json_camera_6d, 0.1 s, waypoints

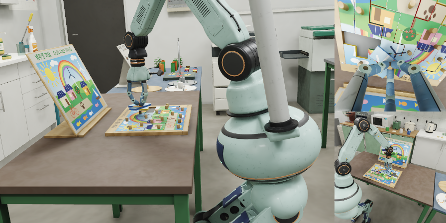R -112 -40 1470, 5 97 25, -39 25 -89, 6, tips 0 -11 146, 9 5 146, -10 6 146. Base. Camera 402, -6 -97 -26
{"arm": {"position": [-0.112, -0.040, 1.470], "rotation": [0.921, 0.056, -0.386, -0.387, 0.251, -0.887], "gripper": 0.006, "thumb": [0.000, -0.011, 0.146], "index": [0.009, 0.005, 0.146], "middle": [-0.010, 0.006, 0.146]}, "base": [0.000, 0.000, 0.000]}

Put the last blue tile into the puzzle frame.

{"arm": {"position": [-0.076, -0.057, 1.547], "rotation": [0.998, -0.054, 0.013, 0.027, 0.260, -0.965], "gripper": 0.000, "thumb": [0.000, 0.004, 0.138], "index": [-0.009, -0.007, 0.133], "middle": [0.007, -0.004, 0.134]}, "base": [0.000, 0.000, 0.000]}
